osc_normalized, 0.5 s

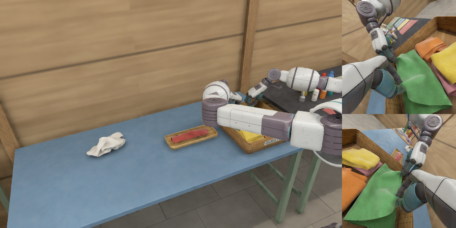R 843 -67 908, 18 1 -98, 15 99 4, 0, tips 20 53 151, 28 72 154, 6 58 151. L 845 82 907, 17 -3 -98, -11 99 -5, 0, tips 22 -48 153, 27 -69 154, 5 -62 153. Base. Camera -438 1009 1898, 78 -30 -55, -38 -92 -4

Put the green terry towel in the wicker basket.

[0.148, 0.001, -0.150, 0.001, 0.044, 0.003, 1.00, 0.000, 0.000, 0.000, 0.000, 0.000, 0.000, 0.000, 0.000, 0.000, 0.152, 0.003, -0.154, 0.001, 0.031, -0.004, 1.00, 0.000, 0.000, 0.000, 0.000, 0.000, 0.000, 0.000, 0.000, 0.000, 0.000, 0.000, 0.000]
